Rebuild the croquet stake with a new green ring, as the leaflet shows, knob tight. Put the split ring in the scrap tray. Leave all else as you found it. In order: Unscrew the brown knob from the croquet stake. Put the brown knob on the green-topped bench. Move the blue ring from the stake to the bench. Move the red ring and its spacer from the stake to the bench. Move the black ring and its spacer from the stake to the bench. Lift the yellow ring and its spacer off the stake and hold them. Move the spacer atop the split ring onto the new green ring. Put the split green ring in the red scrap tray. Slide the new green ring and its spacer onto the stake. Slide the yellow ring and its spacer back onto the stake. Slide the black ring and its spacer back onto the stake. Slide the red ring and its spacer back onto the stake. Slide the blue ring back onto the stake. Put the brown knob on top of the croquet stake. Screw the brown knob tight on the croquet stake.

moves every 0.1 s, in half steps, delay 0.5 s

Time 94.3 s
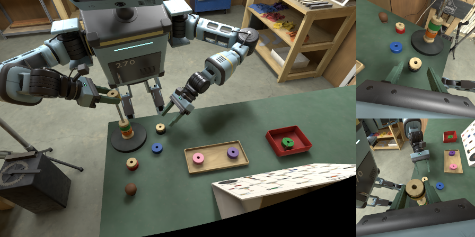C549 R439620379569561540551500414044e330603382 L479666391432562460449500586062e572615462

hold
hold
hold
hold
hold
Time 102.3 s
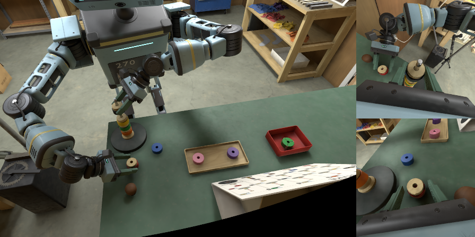C549 R448676343568561540551500414062e355626372 L435636377432561460449500586044e544594428

hold
hold
hold
hold
R500484500 L513498506
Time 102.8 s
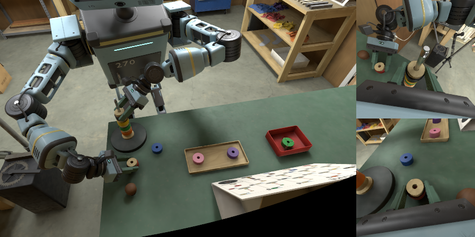C549 R449677344568561540551500414044e356627372 L435643377432561460449500586054e544600427

R499462502 L530498516
R499428502 L554496527
R497406508 L574498529500502500500e561490554
R496394514 L580512507500506500500
R493394522 L578528480501510498500
R491396525e475450503 L575538459501512498500
R492396528e475448506 L574540449500512500500
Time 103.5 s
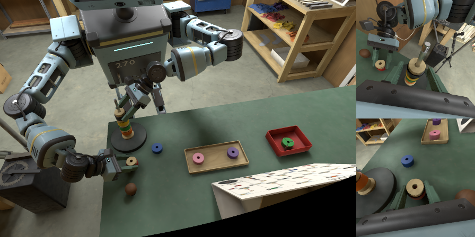C549 R448672344568561540551500414044e354623372 L440642379432561460449500586062e550600431

R494396529 L573542447500512500500
R493396531 L572546448500512500500
R491400534 L561558455500512500500
R488406542 L547564466498510499500
R483426562e468464518 L526556481
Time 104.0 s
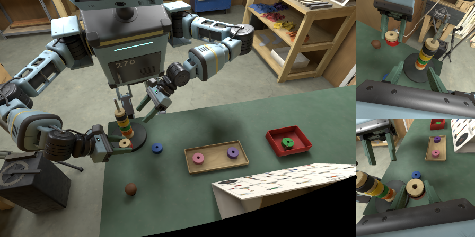C549 R447647348568561540551500414044e348613373 L458647378430562464455500589062e559602441

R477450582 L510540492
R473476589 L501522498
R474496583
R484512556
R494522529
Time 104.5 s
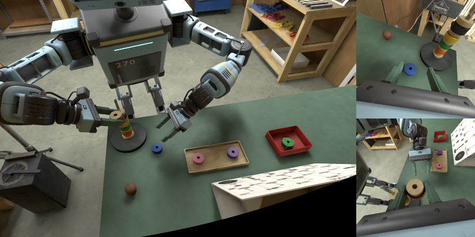C549 R445620357568561540551500414044e343602375 L476661366426562472465500594062e560618443

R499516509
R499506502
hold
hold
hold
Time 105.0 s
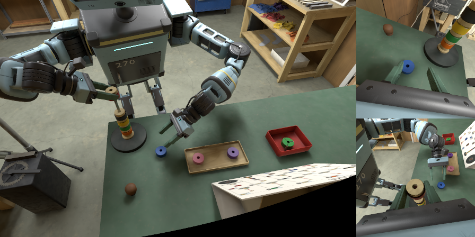C549 R439614378569561540551500414044e331599381 L477666365427562472465500594062e560622443

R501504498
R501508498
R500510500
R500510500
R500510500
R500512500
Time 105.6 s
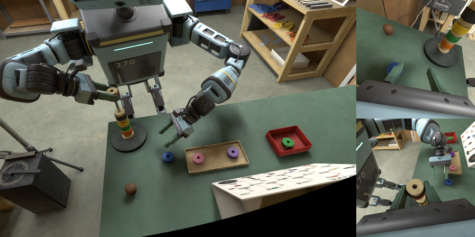C549 R439616379568561540551500414044e331600382 L477666365427562472465500594062e560621443

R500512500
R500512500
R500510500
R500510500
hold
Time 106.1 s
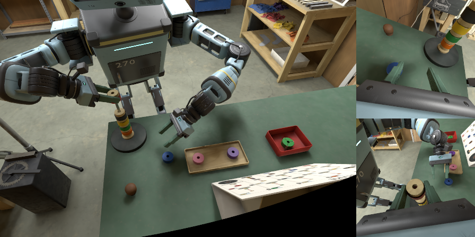C549 R439619379568561540551500414044e331601382 L477666365427562472465500594062e560621443

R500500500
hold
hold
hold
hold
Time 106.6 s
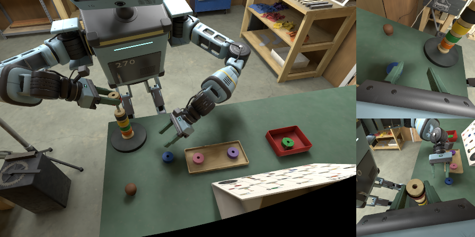C549 R439621379569560540551500414044e330602382 L477666365427562472465501594062e560621443

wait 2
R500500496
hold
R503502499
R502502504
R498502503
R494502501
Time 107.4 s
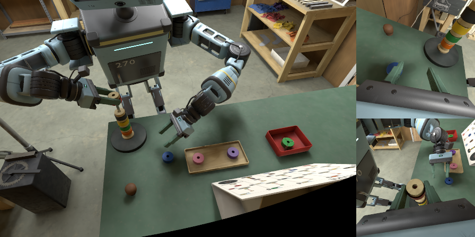C549 R439621379568561540551500414044e330602382 L477666365427562472465500594062e560621443

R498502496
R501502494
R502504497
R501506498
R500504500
